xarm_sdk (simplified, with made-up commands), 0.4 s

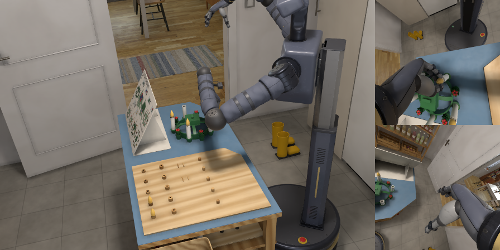R 481 -167 480, 0 0 -100, 100 0 0, 96, tips 15 -12 123, 21 106 124, 4 106 125, -13 107 122, -28 104 102. L 438 141 125, 20 39 -90, 42 80 44, 12, tips 15 -33 124, 24 -61 125, 5 -61 125, -10 -41 57, -22 -41 51. Base. Camera -154 1746 1161, 35 -77 -54, -93 -36 -8
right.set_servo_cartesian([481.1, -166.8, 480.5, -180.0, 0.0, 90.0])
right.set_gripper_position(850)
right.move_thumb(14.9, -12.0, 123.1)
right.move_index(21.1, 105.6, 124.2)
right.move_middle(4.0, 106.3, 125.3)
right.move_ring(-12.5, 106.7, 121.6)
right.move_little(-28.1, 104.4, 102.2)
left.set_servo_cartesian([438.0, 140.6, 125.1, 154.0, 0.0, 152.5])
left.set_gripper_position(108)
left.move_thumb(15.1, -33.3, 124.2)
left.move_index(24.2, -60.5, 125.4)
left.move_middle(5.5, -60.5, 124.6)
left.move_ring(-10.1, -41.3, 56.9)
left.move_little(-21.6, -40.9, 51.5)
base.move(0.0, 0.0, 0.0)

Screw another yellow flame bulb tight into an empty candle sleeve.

right.set_servo_cartesian([481.2, -166.6, 480.5, -180.0, 0.0, 90.0])
left.set_servo_cartesian([437.3, 142.4, 124.7, 154.5, 0.0, 101.3])
left.set_gripper_position(0)
left.move_thumb(16.3, -46.0, 120.2)
left.move_index(22.9, -54.1, 123.5)
left.move_middle(5.5, -55.2, 122.4)
left.move_ring(-10.5, -41.6, 56.7)
left.move_little(-21.6, -41.9, 50.5)
base.move(-0.2, 0.0, 0.0)
